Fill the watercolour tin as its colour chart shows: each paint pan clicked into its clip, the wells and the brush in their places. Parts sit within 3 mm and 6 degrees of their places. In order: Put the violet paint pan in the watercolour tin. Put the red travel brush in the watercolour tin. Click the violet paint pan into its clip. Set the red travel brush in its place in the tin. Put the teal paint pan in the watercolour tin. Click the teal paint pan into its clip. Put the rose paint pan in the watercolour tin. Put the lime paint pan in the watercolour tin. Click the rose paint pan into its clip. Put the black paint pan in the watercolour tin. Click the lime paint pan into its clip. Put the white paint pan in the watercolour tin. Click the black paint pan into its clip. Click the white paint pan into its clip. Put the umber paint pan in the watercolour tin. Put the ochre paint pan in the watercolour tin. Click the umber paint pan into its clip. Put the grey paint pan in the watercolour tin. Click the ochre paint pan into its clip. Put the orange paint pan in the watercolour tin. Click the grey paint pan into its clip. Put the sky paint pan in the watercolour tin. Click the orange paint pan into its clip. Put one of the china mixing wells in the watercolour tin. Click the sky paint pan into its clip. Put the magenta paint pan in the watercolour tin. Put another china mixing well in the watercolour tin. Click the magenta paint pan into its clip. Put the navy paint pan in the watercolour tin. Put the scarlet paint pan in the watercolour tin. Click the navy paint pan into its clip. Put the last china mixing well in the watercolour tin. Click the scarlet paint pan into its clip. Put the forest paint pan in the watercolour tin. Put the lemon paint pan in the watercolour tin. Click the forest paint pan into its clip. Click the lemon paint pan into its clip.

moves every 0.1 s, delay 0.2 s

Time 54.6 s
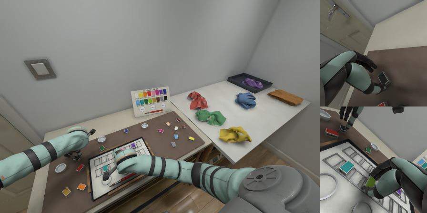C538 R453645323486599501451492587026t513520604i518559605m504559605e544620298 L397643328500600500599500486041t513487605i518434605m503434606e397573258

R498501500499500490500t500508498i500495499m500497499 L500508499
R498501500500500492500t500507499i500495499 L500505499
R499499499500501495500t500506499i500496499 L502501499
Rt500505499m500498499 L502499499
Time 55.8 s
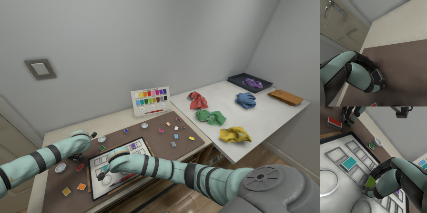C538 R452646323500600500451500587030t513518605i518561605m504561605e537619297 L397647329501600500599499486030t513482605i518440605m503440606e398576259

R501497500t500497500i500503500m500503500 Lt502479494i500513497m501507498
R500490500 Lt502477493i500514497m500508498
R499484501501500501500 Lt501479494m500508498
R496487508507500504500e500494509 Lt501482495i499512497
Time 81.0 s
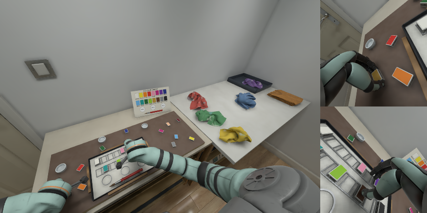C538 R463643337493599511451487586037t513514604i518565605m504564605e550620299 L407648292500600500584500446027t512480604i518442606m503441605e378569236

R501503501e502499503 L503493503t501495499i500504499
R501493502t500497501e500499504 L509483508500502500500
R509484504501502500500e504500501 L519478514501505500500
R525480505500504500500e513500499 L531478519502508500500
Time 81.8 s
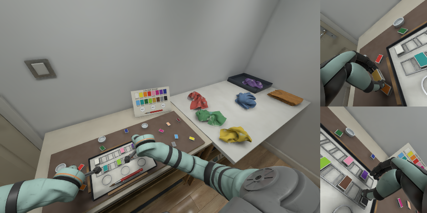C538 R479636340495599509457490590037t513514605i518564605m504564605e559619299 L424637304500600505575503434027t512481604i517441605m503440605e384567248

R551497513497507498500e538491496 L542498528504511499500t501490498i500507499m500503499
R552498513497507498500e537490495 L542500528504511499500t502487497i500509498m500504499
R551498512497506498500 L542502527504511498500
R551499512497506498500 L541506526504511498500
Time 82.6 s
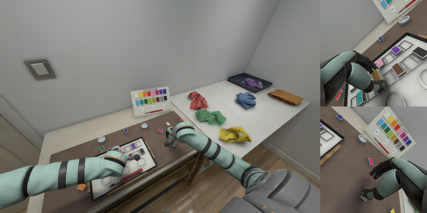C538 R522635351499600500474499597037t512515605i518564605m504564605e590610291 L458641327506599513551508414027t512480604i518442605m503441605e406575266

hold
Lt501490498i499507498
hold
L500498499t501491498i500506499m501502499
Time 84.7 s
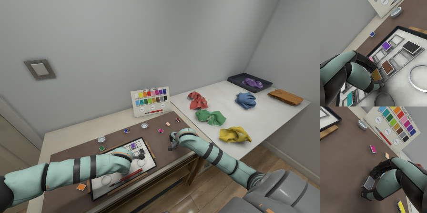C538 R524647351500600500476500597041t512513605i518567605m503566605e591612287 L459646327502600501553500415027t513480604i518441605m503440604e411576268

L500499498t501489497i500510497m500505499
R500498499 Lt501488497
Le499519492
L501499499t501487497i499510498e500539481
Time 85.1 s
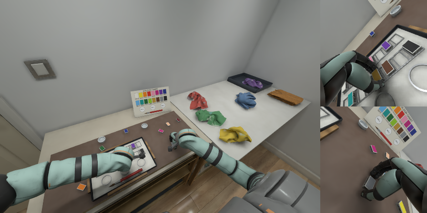C538 R524647351500600500476500597041t512513605i518567605m503566605e591612287 L459646327502600501553500415027t513480604i518441605m503440604e412576268

Li499511498e504547476
L500499498t502487497e510547475
Le515545474
Lt502489498i500509498e521541475
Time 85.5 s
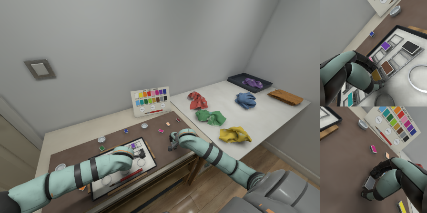C538 R524647351500600500476500597041t512513605i518567605m503566605e591612287 L459646327502600501552499415027t512480604i518441605m503440605e413594259

Rt500503500i500498500m500498500 Lt501491498i500507498m500504499e525536476
Rt500506500i500495500m500495500 L499500498t500497500i500503500m500501500e518522484
R500499499 Lt500501500i500499500m500499500
R499500499t500505500i500495500m500495500 Li500499500m500499500
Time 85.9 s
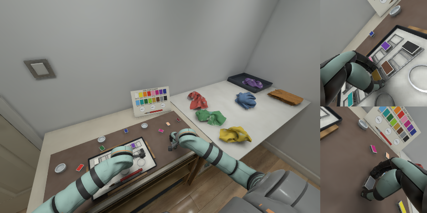C538 R524647352500600500476500597037t512515605i518565605m503564605e591612287 L459646327502600500552499415027t512480604i518441606m503440605e422608250

Ri500498500m500499500 Lt500502500i500499500m500498500
Rt501511498i499493499m500497499 L499499499t500502500i500498500m500497500
Rt502519494i499488497m500494498 L499497499t500503500i500497500m500496501
Rt502521493i499486496m500493498 L499490499m500498500
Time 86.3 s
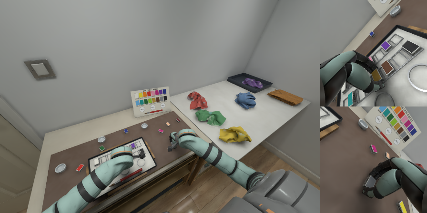C538 R524647352500600500476500597029t512519605i518561605m503561605e591612287 L459646327502600501552500415031t512482604i518439606m503438605e422609250

Rt502517495i500487497 L499484500501500501500t500502500i500498500
Rt501516496 L495487507506502505500
Rt501514496i500489497 L490494514511503509500t501501500
Rt501513497i499491498m500495499 L492504511508502507500t501501500
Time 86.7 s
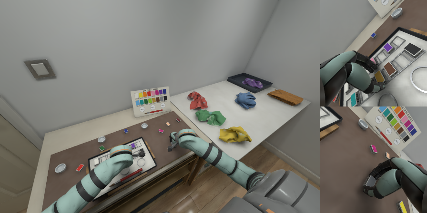C538 R524647352500600500476500597026t513522604i518560605m503560605e591612287 L459642328500600503552502415036t512484604i518436606m503436605e421608250

R500498499t501510497i499493498m500496499 L497511504
Rt500509498i500494499 L499509499
Rt500508498i500495499m500497499 L499507498
Rt500509498i500494499 L499498499t500502501
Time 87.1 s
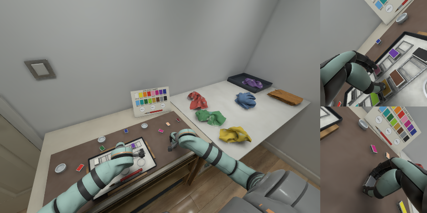C538 R524647352500600500476500597027t513521604i517560605m503560605e591612287 L456643333493599512549514414036t512484604i518436606m503436605e420607252

R498498500t501510498i500493499 L498488499t500503501e497498501
R493488498500499500500 L490481491500494500500e497503496
R486477494501498501500m500496499 L481481480499486499500e502512487
R473474488501496502500 L476485472498482498500m500500501e505517481
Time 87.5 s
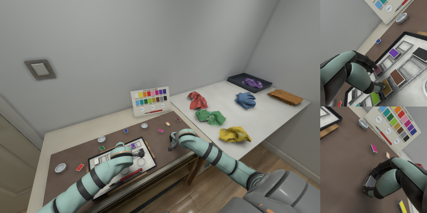C539 R523647351500600500476500597027t512520604i518560605m503560605e590612287 L455640332493599511550513415037t513485604i518436606m503436605e420607250

R459478484501494503500t500509498m500497499 L473490470498481498500e507518479
R452485484501493504500i499494498 L471495470498481498500e509519477
R450490484501493505500i499495499 L470496470497481498500e512518477
R449495484501492504500t501508499 L470497470497481499500
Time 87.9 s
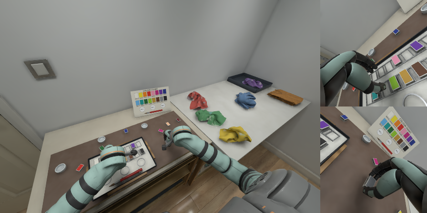C538 R509637347496600501469497595027t512520604i518559605m503560605e580616293 L444635321494600507571509430038t513486605i518436606m503436606e422615241

R449499483501492504500t501510498i500494499 L471498470498481499500
R451503483501493505500e470506506 L471499469498481498500
R453507484501493505500t501509498 L471500469498481498500
R463512487500494504500 L472502471498482498500
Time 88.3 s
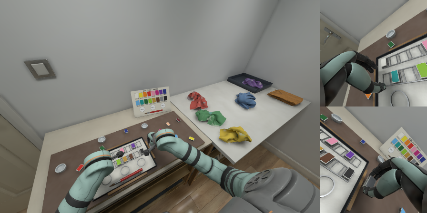C538 R487637340490599502459494591027t512520604i517560605m503560605e566620295 L432635308497600503588504453038t513486605i518436606m503436606e429622231

R476514491500495503500t501508499 L475504474498483498500e510507486
R488509495i500495499 L485503483499489499500e504504492
L495500493e502501497
Rt500507498m500498500 L499499498
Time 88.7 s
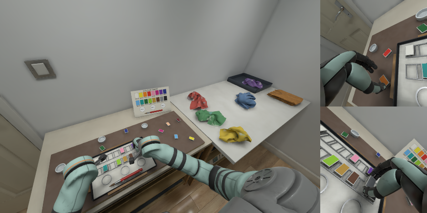C538 R472642336485599502451491587027t512520605i518559605m503560605e559621296 L420636296501600501597500477038t513486605i518436606m503436606e434626224

R501499499500500501500t500506498i500496499
Rt500504499i500497499m500499500
Rt501506499m500498499
R501499499t501509498i500495499m500497499 L500500499t500501500i500499500m500498500
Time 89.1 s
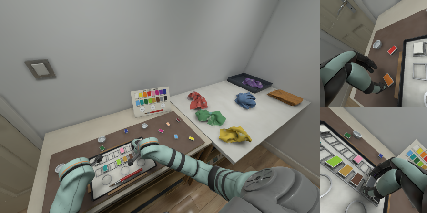C538 R472643335484599501451491587027t512520604i518559605m503560605e560621295 L420636296500600500598500478038t513486605i518436606m503436606e433626224

R501503499t501513497i500492498m500496499 L499506501t500502500i500498500
R502508499t501514497i500491498 L499513502
R503506499m501495499 L499515502
R504501498500500499500 L499514501
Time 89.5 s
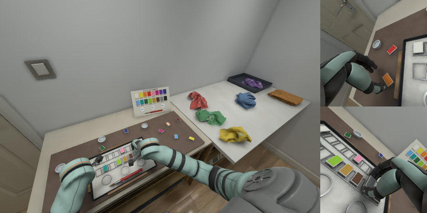C538 R472644335484599501452491587027t512520604i518559605m503560605e560621295 L419639296500600500598500478040t513487605i518435606m503434606e431626224

R502499498500500495500t501512497i499492498 L499510500
R500500499499500490500t501511498i499493499m500496499 L499507500
R498501499499500490500t501510498i499494499 L497504500
R498501499500500491500t501509498 L494501501
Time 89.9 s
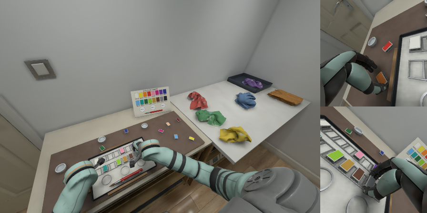C538 R473646335492600501451495587027t512521604i518559605m504560605e558621295 L419645297500600500598500478041t513488605i518434606m503434606e428625222

Rt500508498i500494499m500497499 L495501501
Rt500507499i500495499 L498503500e492498500
L500502499
L500500499
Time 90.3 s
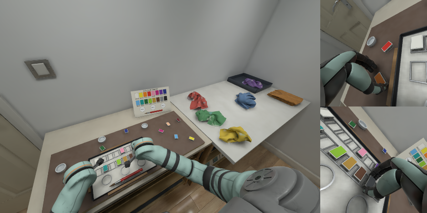C538 R473646335500600501451499587027t513520604i518560605m504560605e555621296 L417647298500600500598500478041t512488605i518434606m503434606e426625222

Rm500498500
Rt500507498
Rt500505499i500497500 Lt500497500i500504500m501503500
Rt500502500i500499500m500499500 L500500499t500494500i500506500m501506500
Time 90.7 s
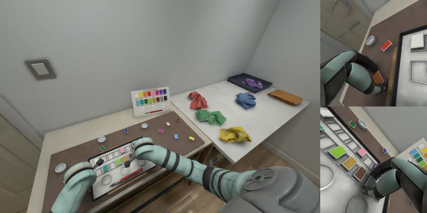C538 R473646335500600501451499587027t513520605i518560605m504560605e555621296 L417647298500600500598500478041t512488605i518434606m503434606e425624222

R500500500t500499500i500501500m500501500 Li500506500
Rt500499500 L501500499t500495500i500505500m500505500
Rt500498500i500502500m500503500 Li500504499m500502499
R501498499t500498500i500503500m500503500 Lt501490498i499508498m500504499
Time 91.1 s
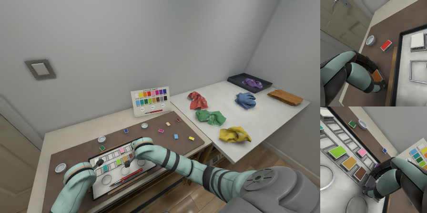C538 R473646335500600501451499587030t513518605i518561605m504561605e554621296 L417648298500600500598500478030t513483605i518440606m504440606e425624222

R501497499t500496500i500504500m500504500 Lt502483496i499512497m500506498
R500491499t500496500i500502500m500501500 Lt502483495
R499484500 L500498499t501484496i500511497
R496487508506500503500t500499500e500496508 Lt501487497i500510498
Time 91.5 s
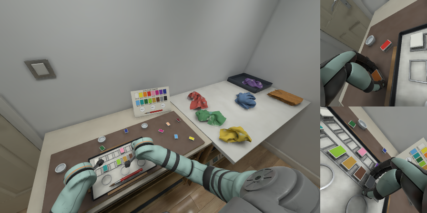C538 R473645335500600501451499587037t512515605i518564605m504564605e554621296 L417648298500600500598500478026t513481604i517442605m504442605e425624222

R492494516512500506500e507493511 Lt500490498i500509498m500504499
R494504512509499505500 Lt500491498i500507498m500503499
R499511504m500501500 Lt500493499i500506499
R501510500 Lt501494499i500505499m500502500
